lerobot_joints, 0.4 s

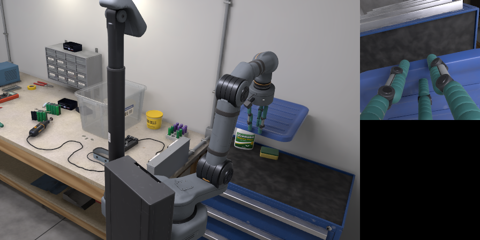R joints 9 -20 1 86 -28 97 -66, 538 47 332, 19 7 -98, -73 68 -10, 34. Torso joints 871. Base. Camera -566 -645 956, 62 65 -44, 74 -66 8
{"j1.pos": 8.9, "j2.pos": -20.2, "j3.pos": 1.1, "j4.pos": 86.1, "j5.pos": -28.0, "j6.pos": 97.4, "j7.pos": -66.3, "grip.pos": 27, "t1.pos": 871.1, "forward.pos": 0.0, "left.pos": 0.0, "turn_left.pos": 0.0}

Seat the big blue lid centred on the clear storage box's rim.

{"j1.pos": 8.8, "j2.pos": -20.3, "j3.pos": 0.3, "j4.pos": 87.0, "j5.pos": -27.7, "j6.pos": 96.3, "j7.pos": -65.5, "grip.pos": 20, "t1.pos": 871.2, "forward.pos": -22.4, "left.pos": 69.7, "turn_left.pos": 0.1}
